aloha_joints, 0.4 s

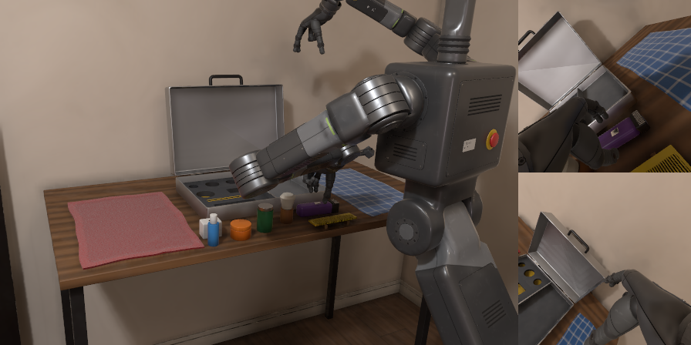R joints 115 27 -80 69 -102 90 -139, 586 -152 488, 0 0 -100, 100 0 0, 96, tips 15 -12 123, 23 106 124, 6 106 125, -10 40 66, -22 39 60. L joints 52 25 -87 123 9 -87 77, 360 -11 72, 13 -4 -99, -95 28 -14, 55, tips 15 -12 124, 23 -82 126, 6 -82 125, -10 -40 66, -21 -39 60. Torso joints 356. Base. Camera -552 1003 560, 73 -61 -30, -63 -77 4
[0.901, 0.432, -1.527, 2.155, 0.152, -1.527, 1.347, 0.57, 0.015, -0.012, 0.124, 0.023, -0.082, 0.126, 0.006, -0.082, 0.125, -0.010, -0.040, 0.066, -0.021, -0.039, 0.060, 2.001, 0.464, -1.394, 1.207, -1.783, 1.572, -2.417, 1.00, 0.015, -0.012, 0.123, 0.023, 0.106, 0.124, 0.006, 0.106, 0.125, -0.010, 0.040, 0.066, -0.022, 0.039, 0.060, 0.356, 0.000, 0.000, 0.000]

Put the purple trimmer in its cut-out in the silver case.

[0.861, 0.439, -1.551, 2.107, 0.099, -1.470, 1.356, 0.57, 0.015, -0.012, 0.125, 0.023, -0.082, 0.126, 0.006, -0.082, 0.125, -0.010, -0.040, 0.066, -0.021, -0.039, 0.060, 2.001, 0.464, -1.394, 1.207, -1.783, 1.572, -2.417, 1.00, 0.015, -0.012, 0.123, 0.023, 0.106, 0.124, 0.005, 0.106, 0.125, -0.010, 0.040, 0.066, -0.021, 0.039, 0.060, 0.356, 0.000, 0.000, 0.000]
